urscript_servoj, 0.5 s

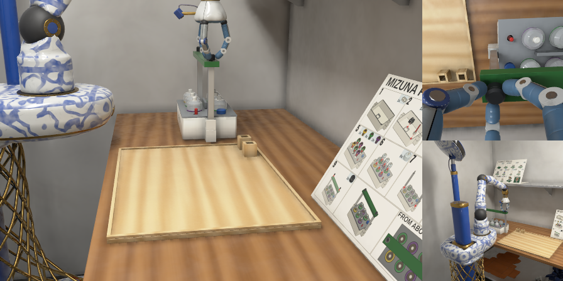R joints -40 27 -45 99 21 62 -68, 513 46 266, 1 0 -100, 55 84 1, 23, tips 0 -16 146, 19 11 146, -17 10 147. Torso joints 585. Base. Camera 315 -1283 394, 14 95 -28, 99 -15 0
servoj([-0.6967, 0.4675, -0.7813, 1.7284, 0.3700, 1.0879, -1.1923])
rq_move(215)
set_thumb([0.000, -0.016, 0.146])
set_index([0.019, 0.011, 0.146])
set_middle([-0.017, 0.010, 0.147])
set_torso([0.585])
set_base([0.000, 0.000, 0.0000])

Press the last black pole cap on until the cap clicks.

servoj([-0.7020, 0.4475, -0.7876, 1.7007, 0.3497, 1.1286, -1.1750])
rq_move(190)
set_thumb([0.000, -0.025, 0.146])
set_index([0.024, 0.014, 0.146])
set_middle([-0.022, 0.013, 0.147])
